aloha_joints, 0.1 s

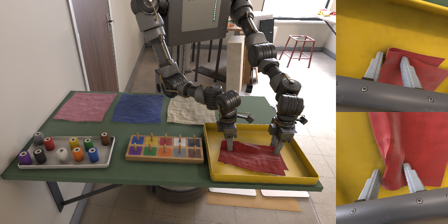R joints 21 -10 -12 84 10 -98 -55, 551 -100 23, 11 14 -98, 86 -52 2, 45. L joints 54 -12 -15 26 -26 -76 -78, 660 57 20, 3 -2 -100, 85 -52 4, 35. Torso joints 846. Base. Camera 1063 -677 664, -73 40 -55, 47 88 1
[0.934, -0.203, -0.263, 0.447, -0.448, -1.334, -1.359, 0.32, 0.359, -0.171, -0.211, 1.466, 0.181, -1.716, -0.953, 0.41, 0.846, 0.000, 0.000, 0.000]

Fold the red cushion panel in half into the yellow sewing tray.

[0.935, -0.203, -0.263, 0.445, -0.447, -1.333, -1.359, 0.26, 0.359, -0.171, -0.211, 1.465, 0.181, -1.716, -0.954, 0.33, 0.846, 0.000, 0.000, 0.000]
